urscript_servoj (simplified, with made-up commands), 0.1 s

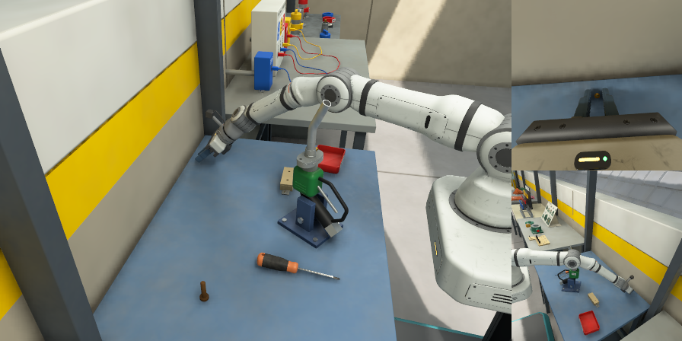R joints 24 82 43 59 24 -78, 879 -286 20, 71 6 -70, 9 -100 0, 21. Torso joints 511. Base. Camera 383 816 744, 22 -81 -55, -97 -26 0
servoj([0.4275, 1.4315, 0.7546, 1.0251, 0.4263, -1.3602])
rq_move(206)
set_torso([0.511])
set_base([0.000, 0.000, 0.0000])

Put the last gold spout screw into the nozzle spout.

servoj([0.4280, 1.4385, 0.7495, 1.0283, 0.4257, -1.3639])
